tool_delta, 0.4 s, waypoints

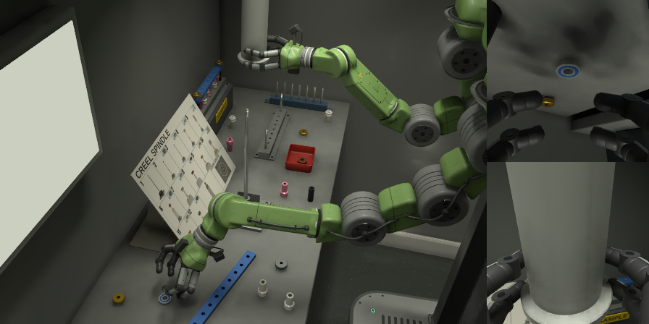R 41 634 1355, -89 9 44, 45 0 90, 65, tips 18 -43 146, 18 39 146, -18 48 146, -18 -51 146. L -180 988 793, -61 75 -24, 37 0 -93, 44, tips 18 30 131, 18 -30 131, -18 -30 130, -18 30 130. Base. Camera 1812, 1 61 79, 100 -1 0

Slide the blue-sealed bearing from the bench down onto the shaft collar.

R501500500500500500485t500544485i500439468m499436472r499567474 L516498556500500500501t500500500i500499500m500500500r500500500 B500500500
